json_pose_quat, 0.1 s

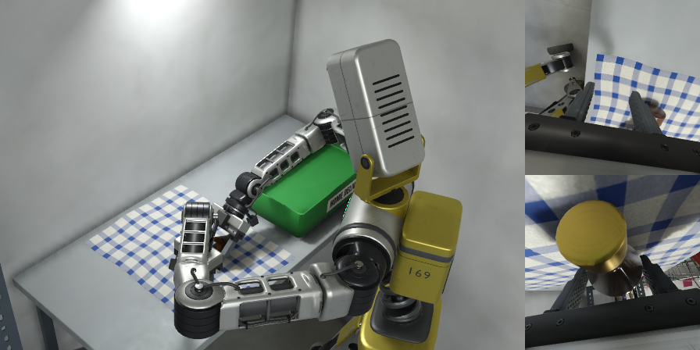R 465 -61 27, 29 69 -67, -92 39 0, 76. L 409 133 117, 0 0 -100, 92 -40 0, 52. Base. Camera -32 1127 1262, 23 -76 -60, -94 -32 5
{"right": {"position": [0.465, -0.061, 0.027], "rotation": [0.340, -0.506, 0.760, 0.225], "gripper": 0.076}, "left": {"position": [0.409, 0.133, 0.117], "rotation": [0.000, -0.835, -0.550, -0.002], "gripper": 0.052}, "base": [0.000, 0.000, 0.000]}

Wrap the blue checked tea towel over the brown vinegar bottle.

{"right": {"position": [0.457, -0.076, 0.063], "rotation": [0.287, -0.520, 0.782, 0.191], "gripper": 0.072}, "left": {"position": [0.407, 0.128, 0.107]}}
